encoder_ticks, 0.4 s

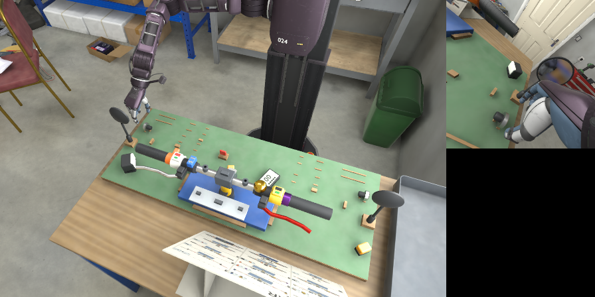R joints 92 80 -113 91 71 -35 30, 493 -444 938, 0 1 -100, 99 -12 0, 35, tips 12 6 105, 13 71 105, 5 37 63, -8 34 55, -18 33 50. Torso joints 705. Base. Camera 1042 162 1725, -53 -27 -80, -39 92 -5
3100,2959,764,3086,2858,1647,2393,35,12,6,105,13,71,105,5,37,63,-8,34,55,-18,33,50,705,0,0,2048

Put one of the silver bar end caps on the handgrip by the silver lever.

3115,2946,725,3037,3008,1697,2189,13,13,17,104,14,60,104,5,37,62,-8,33,55,-18,33,49,706,0,0,2048
